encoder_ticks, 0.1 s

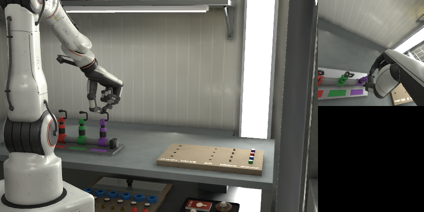R joints -37 -8 125 -44 41 44, 487 260 145, 0 0 -100, 100 9 0, 0, tips 24 50 155, 27 80 157, 9 64 89, -14 61 79, -31 60 72. Torso joints 459. Base. Camera -445 -993 472, 69 70 -19, 71 -70 1
1624,1952,3469,1550,2519,2549,0,24,50,155,27,80,157,9,64,89,-14,61,79,-31,60,72,459,0,0,2048

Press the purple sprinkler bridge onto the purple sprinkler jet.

1625,1955,3472,1548,2514,2553,0,26,61,150,28,72,153,9,63,89,-15,62,79,-30,59,73,459,0,0,2048
